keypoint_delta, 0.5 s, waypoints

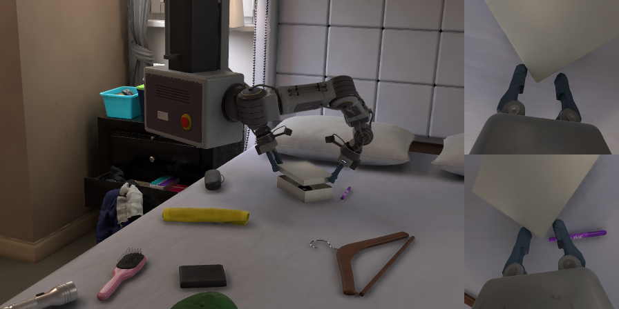R 359 607 1910, -44 88 16, 34 0 94, 35. L 176 607 2027, 44 89 -16, -33 0 -94, 45. Base. Camera 688, 1 27 96, 100 -2 0

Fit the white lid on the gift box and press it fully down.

R499510500497501492502501509 L501511499504499509498499489 B500500500
